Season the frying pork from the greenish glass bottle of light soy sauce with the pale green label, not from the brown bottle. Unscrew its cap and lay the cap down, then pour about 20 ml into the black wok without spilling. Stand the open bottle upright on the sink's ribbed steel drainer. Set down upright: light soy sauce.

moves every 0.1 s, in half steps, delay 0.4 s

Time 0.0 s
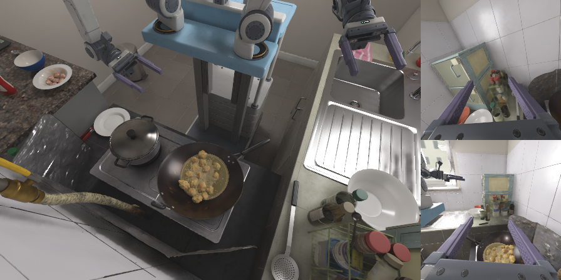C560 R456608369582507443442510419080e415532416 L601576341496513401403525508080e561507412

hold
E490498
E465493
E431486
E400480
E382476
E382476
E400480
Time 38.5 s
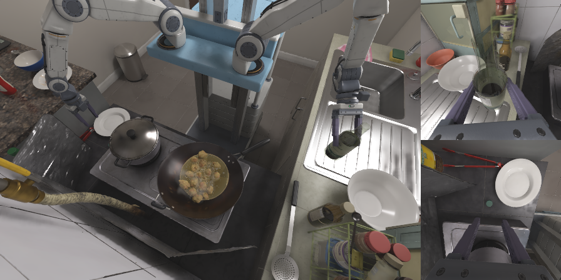C560 R357692392500600500545500589050e396572417 L626650333504556417400500496064e597547396

L567586530500472500500
L536604518500484500500
L516600509
L503582503
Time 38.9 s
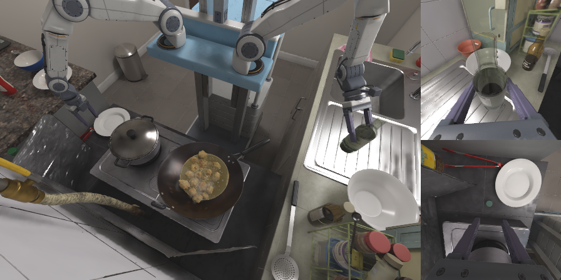C560 R357692392500600500545500589050e396572417 L645653341526556421405500469064e601550399

L499562503
L500538500
hold
hold
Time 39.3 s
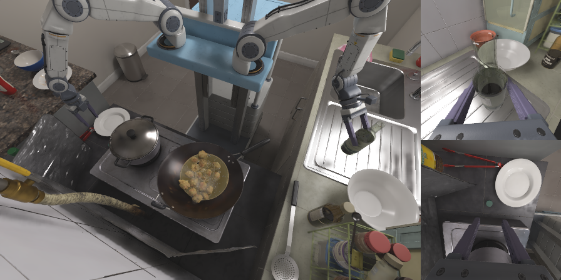C560 R357692392500600500545500589050e396572417 L654667344536556425410500457064e610562398

hold
hold
L498500501
L498504501
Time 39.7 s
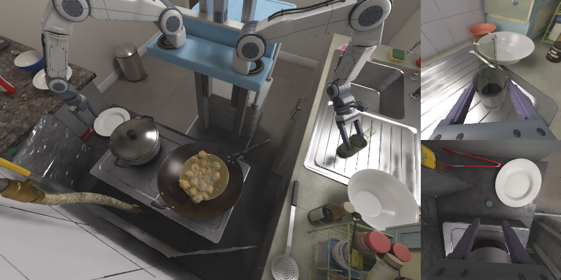C560 R357692392500600500545500589050e396572417 L654676345536556425410500457064e614569397

L498508501
L501510502
L501510502
L501512502
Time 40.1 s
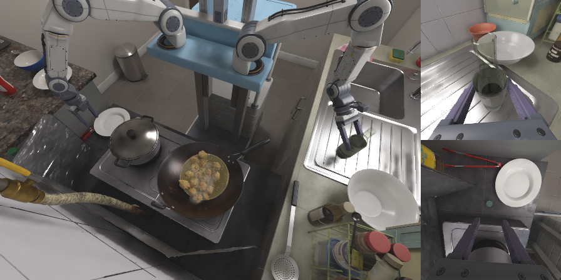C560 R357692392500600500545500589050e396572417 L654676344536556425410500457064e614569397

L500512500
L500512500
L498498501
L498498501
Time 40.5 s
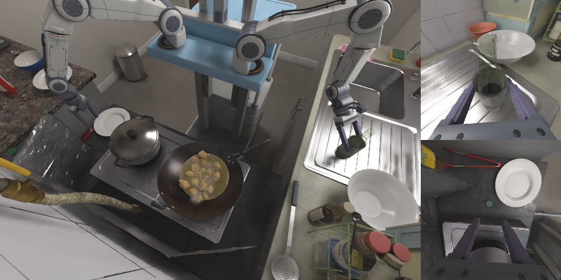C560 R357692392500600500545500589050e396572417 L654678345536556425410500457064e615571397

hold
hold
hold
hold
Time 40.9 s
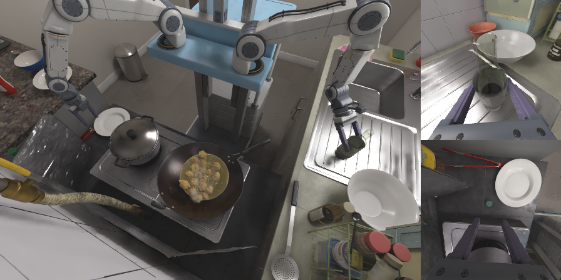C560 R357692392500600500545500589050e396572417 L654678345536555425410500457064e615572397

L500500500500500500516
hold
hold
hold
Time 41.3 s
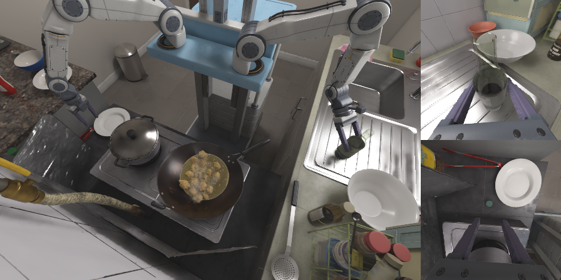C560 R357692392500600500545500589050e396572417 L654678345536556425410500457064e615571397

hold
L494490508
L490476520
L483450537
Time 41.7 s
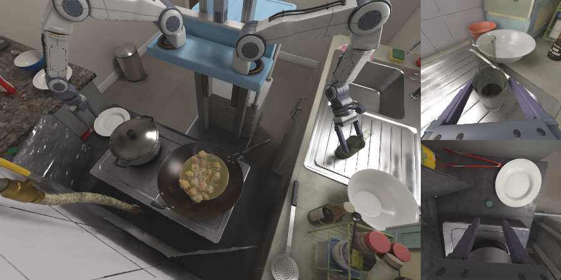C560 R357692392500600500545500589050e396572417 L654678345536556425410500457080e615571397

L478426552
L477400550
L481382542
L485376530
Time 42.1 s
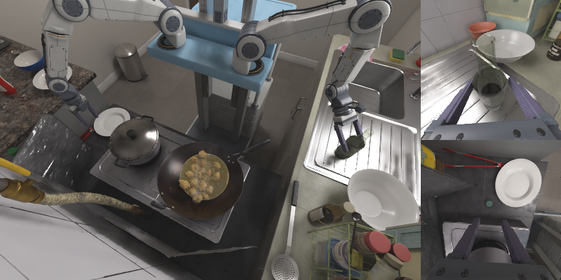C560 R357692392500600500545500589050e396572417 L653677346536556425410500457080e614570397

L487382523
L489402518
L492424513
L496452508
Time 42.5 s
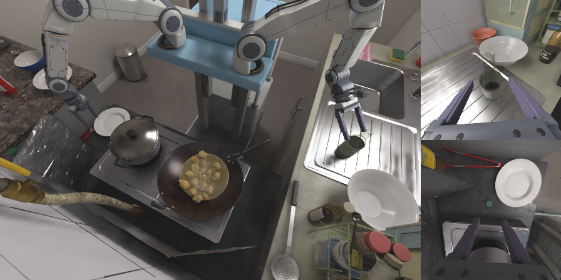C560 R357692392500600500545500589050e396572417 L650663353536556425410500457080e608557404

hold
hold
hold
hold
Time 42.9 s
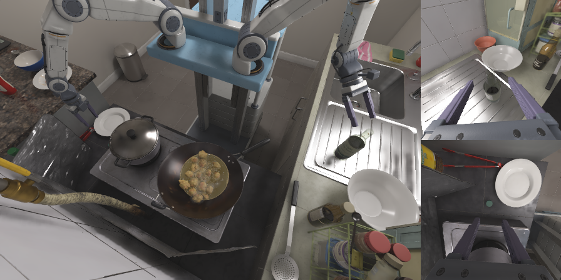C560 R357692392500600500545500589050e396572417 L648647356536556425410500457080e596544408

hold
hold
hold
hold
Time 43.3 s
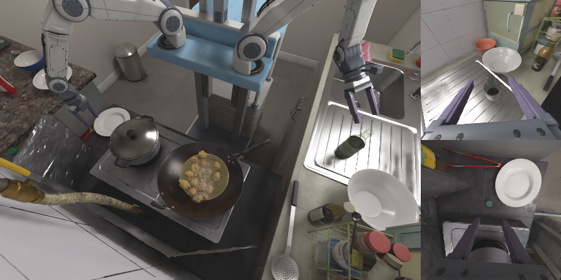C560 R357692392500600500545500589050e396572417 L648643357536556425410500457080e594541409

hold
hold
hold
hold
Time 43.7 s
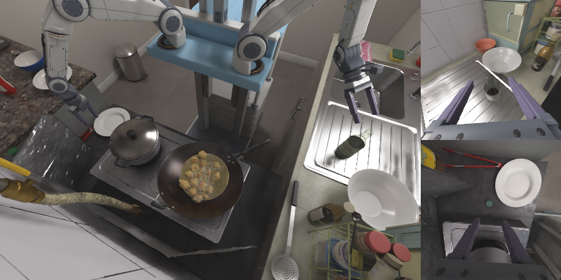C560 R357692392500600500545500589050e396572417 L648643357536556425410500457080e594542409

hold
hold
hold
hold
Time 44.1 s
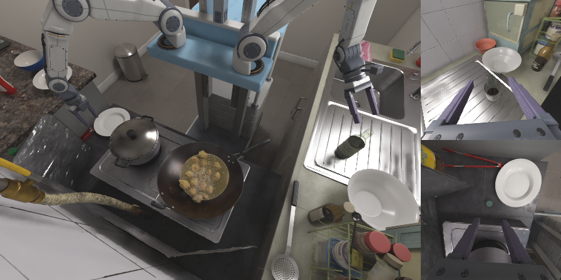C560 R357692392500600500545500589050e396572417 L648643357536556425410500457080e594542409

hold
hold
hold
hold
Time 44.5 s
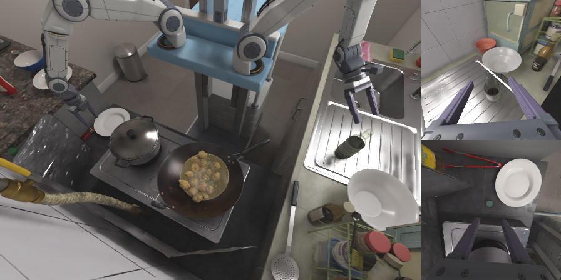C560 R357692392500600500545500589050e396572417 L648643357536556425410500457080e594542409

hold
hold
hold
hold
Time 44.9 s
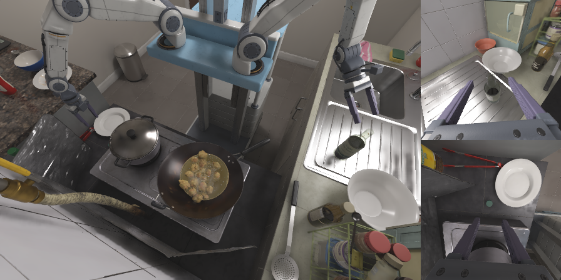C560 R357692392500600500545500589050e396572417 L648643357536556425410500457080e594542409

hold
hold
hold
hold
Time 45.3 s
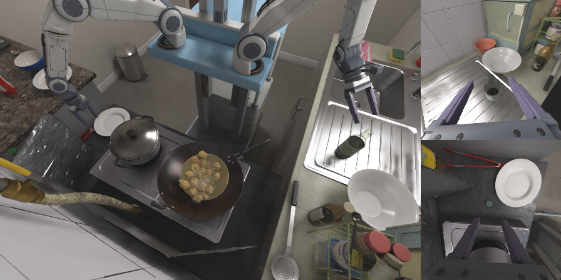C560 R357692392500600500545500589050e396572417 L648643357536556425410500457080e594542409

hold
hold
hold
hold
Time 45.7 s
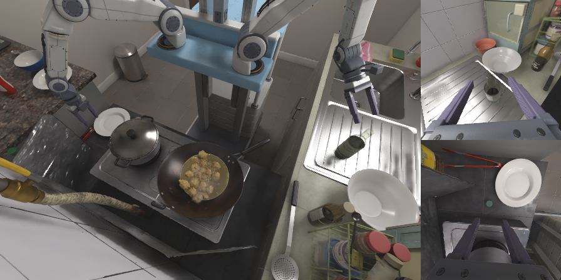C560 R357692392500600500545500589050e396572417 L648643357536556425410500457080e594542409

hold
hold
hold
hold
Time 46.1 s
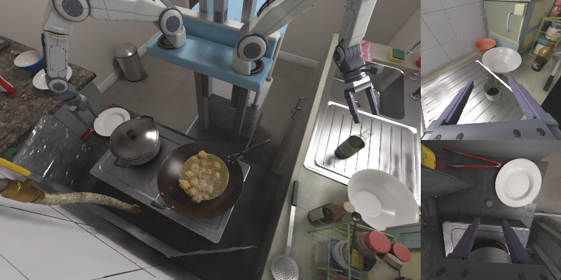C560 R357692392500600500545500589050e396572417 L648643357536556425410500457080e594542409

hold
hold
hold
hold
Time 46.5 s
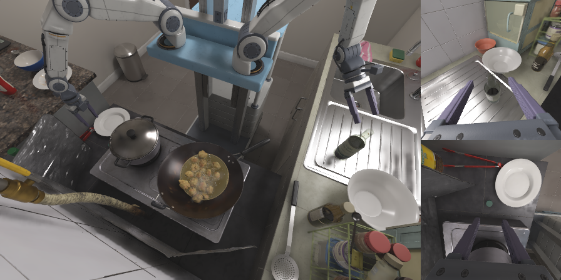C560 R357692392500600500545500589050e396572417 L648643357536556425410500457080e594542409

hold
hold
hold
hold
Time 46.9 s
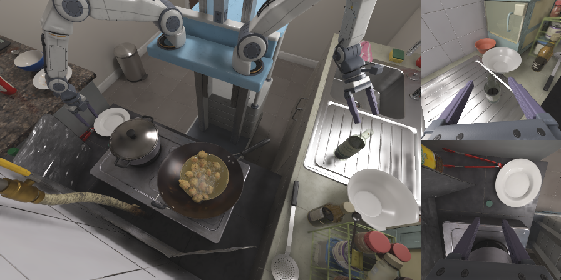C560 R357692392500600500545500589050e396572417 L648643357536556425410500457080e594542409

hold
hold
hold
hold
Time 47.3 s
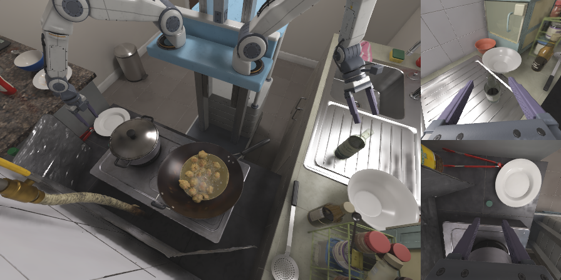C560 R357692392500600500545500589050e396572417 L648643357536556425410500457080e594542409

hold
hold
hold
hold
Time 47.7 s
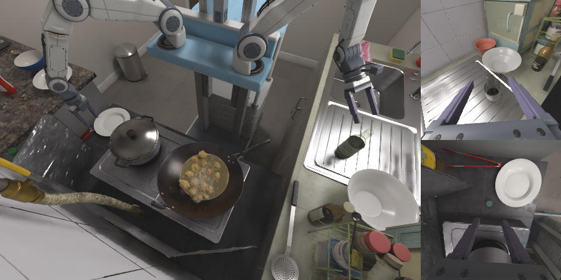C560 R357692392500600500545500589050e396572417 L648643357536556425410500457080e594542409

hold
hold
hold
hold
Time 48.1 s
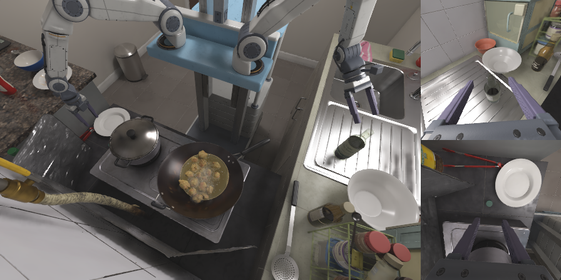C560 R357692392500600500545500589050e396572417 L648643357536556425410500457080e594542409

hold
hold
hold
hold
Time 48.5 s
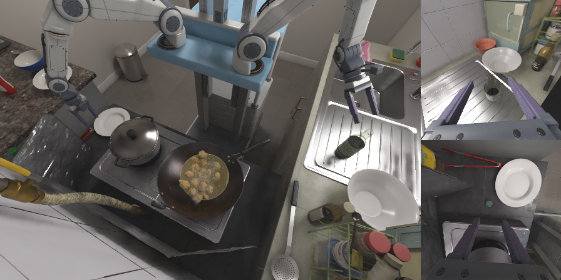C560 R357692392500600500545500589050e396572417 L648643357536556425410500457080e594542409

hold
hold
hold
hold
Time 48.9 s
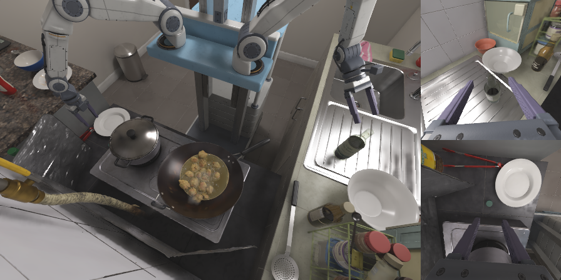C560 R357692392500600500545500589050e396572417 L648643357536556425410500457080e594542409

hold
hold
hold
hold
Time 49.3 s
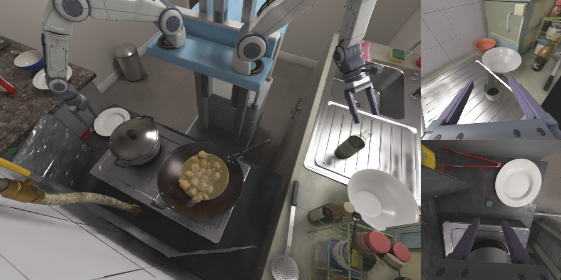C560 R357692392500600500545500589050e396572417 L648643357536556425410500457080e594542409

done
